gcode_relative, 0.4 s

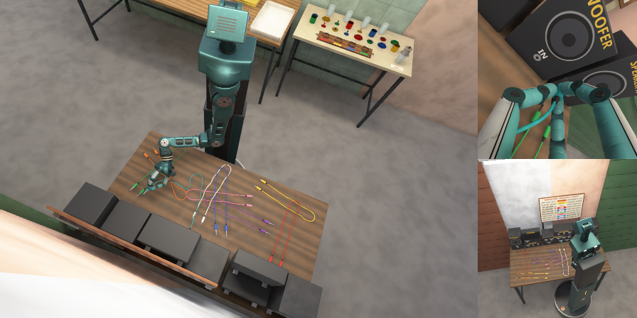R 380 -299 127, 87 -38 -31, -20 -86 47, 8, tips 0 -10 151, 11 6 152, -12 7 151. Base. Camera 804 85 1374, -48 3 -88, -14 98 11

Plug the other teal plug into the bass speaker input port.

G91 G1 X49.9 Y3.0 Z-56.2 A-0.9 B-2.2 C11.7 S12.5
M100 (thumb) 0.0 6.0 -4.7
M100 (index) -6.5 -3.0 -6.5
M100 (middle) 7.3 -4.4 -7.2
